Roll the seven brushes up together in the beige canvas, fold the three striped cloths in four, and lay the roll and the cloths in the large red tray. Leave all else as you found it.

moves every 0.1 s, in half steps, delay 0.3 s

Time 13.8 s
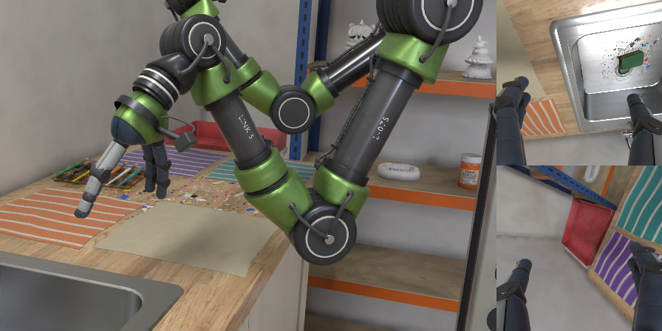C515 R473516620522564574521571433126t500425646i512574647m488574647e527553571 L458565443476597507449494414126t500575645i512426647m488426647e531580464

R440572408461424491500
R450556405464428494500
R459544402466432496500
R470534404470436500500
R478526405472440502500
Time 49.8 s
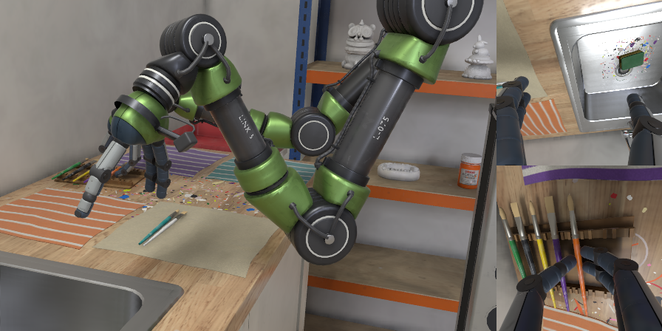C515 R424597586475596514594528481005t500488646i512510648m488510647e540566576 L458565443476597507449494414126t500575645i512426647m488426647e531580464

R502498502
hold
Rt500509496
Rm500493497
hold
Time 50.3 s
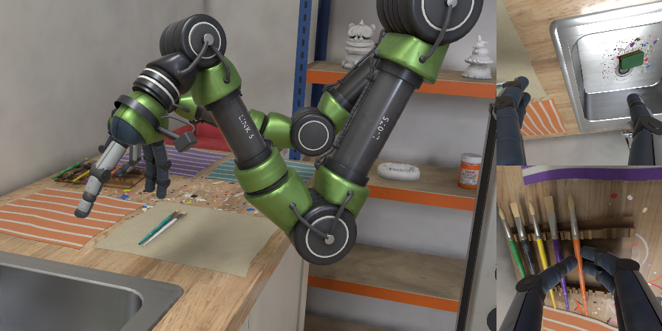C515 R424597586475596514594528481003t500489645i512509647m488510646e540566576 L458565443476597507449494414126t500575645i512426647m488426647e531580464

hold
R502494500
R504488502500498502500
R504476502502498504500
R504466500504498506500
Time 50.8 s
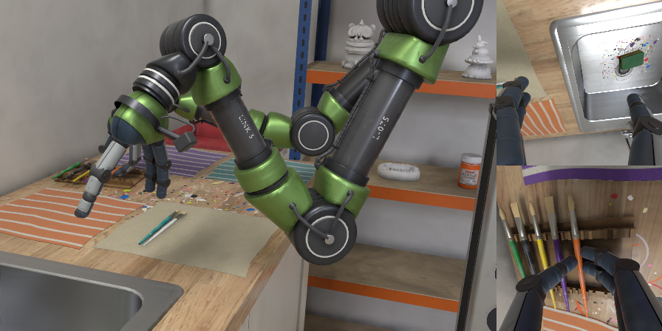C515 R424597586475596514594528481003t500490645i512510647m488510646e540566576 L458565443476597507449494414126t500575645i512426647m488426647e531580464

R507456487
R512452473502500504500
R519456453
R528464432
R538476415498502500500
